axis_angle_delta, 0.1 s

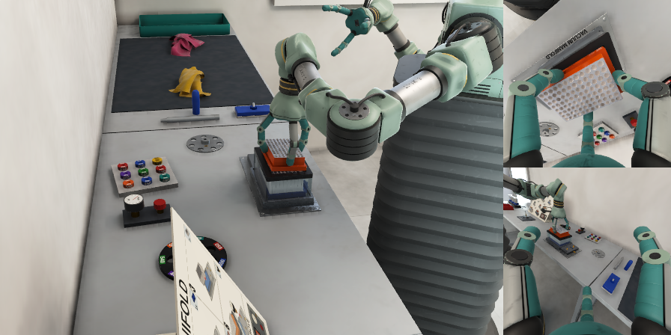R 397 -209 290, 38 92 -7, 87 -38 -30, 142, tips 0 -82 147, 71 41 147, -71 41 147. L 417 317 118, 3 8 -100, -50 86 6, 81, tips 0 49 147, 43 -22 146, -43 -22 147. Base. Camera 152 1350 683, 28 -82 -50, -94 -33 2

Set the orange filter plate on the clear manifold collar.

right position: 0.0 0.0 0.0; rotation: -0.38 -0.92 0.08 0.1
left position: 0.1 0.2 -0.4; rotation: -0.93 0.36 -0.01 3.8; gripper: 6.6; thumb: 0.0 -1.2 -0.1; index: -2.0 0.9 -0.4; middle: 2.1 0.9 -0.4
base: 0.0 0.0 0.0
